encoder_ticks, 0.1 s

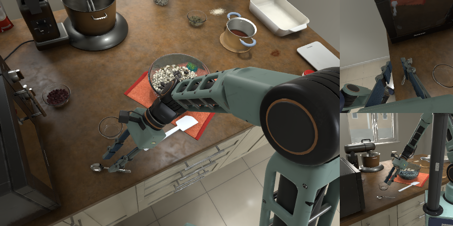R joints -35 24 9 119 53 54 48, 194 414 148, -50 48 -72, 69 72 0, 32. Torso joints 432. Camera -9 242 818, 53 8 -85, 29 -95 9
1652,2325,2154,3406,2647,2658,2599,32,432

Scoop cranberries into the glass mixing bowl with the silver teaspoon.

1698,2335,2173,3458,2767,2630,2523,32,432
